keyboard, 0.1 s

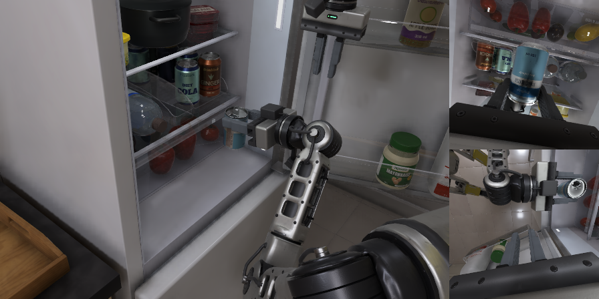R 210 302 742, -1 100 -1, -88 0 47, 18. L 46 437 773, -75 17 64, -65 -1 -76, 50. Camera 521, 3 56 83, 100 -5 0

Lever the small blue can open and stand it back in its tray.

R> d8 r7 w4 L> a17 r6 w15 e1 x2
